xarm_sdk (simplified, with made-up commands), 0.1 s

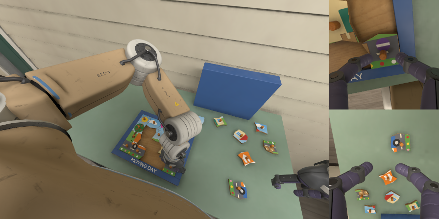R 311 -236 199, -1 -1 -100, -19 98 0, 33, tips 0 -25 146, 0 25 146. L 231 95 45, 0 0 -100, -5 -100 0, 33, tips 0 25 146, 0 -25 147. Base. Head 31 52. Camera 86 38 628, 53 33 -78, 52 -85 0
right.set_servo_cartesian([311.5, -236.0, 199.3, -179.8, -0.6, -168.9])
right.set_gripper_position(225)
right.move_thumb(0.0, -25.3, 145.8)
right.move_index(0.0, 24.6, 146.4)
left.set_servo_cartesian([230.9, 95.0, 44.7, 179.9, -0.3, -2.9])
left.set_gripper_position(225)
left.move_thumb(0.0, 25.3, 145.9)
left.move_index(0.0, -24.6, 146.6)
base.move(0.0, 0.0, 0.0)
head.move(31.5, 51.5)

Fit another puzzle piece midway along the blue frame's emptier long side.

right.set_servo_cartesian([307.4, -211.8, 143.4, -180.1, -0.1, -163.9])
right.set_gripper_position(230)
right.move_thumb(0.0, -25.4, 145.9)
right.move_index(0.0, 25.5, 146.7)
left.set_servo_cartesian([234.1, 103.5, 67.2, 179.8, 0.0, -2.6])
left.set_gripper_position(240)
left.move_thumb(0.0, 27.0, 145.8)
left.move_index(0.0, -25.7, 146.4)
head.move(31.4, 51.5)
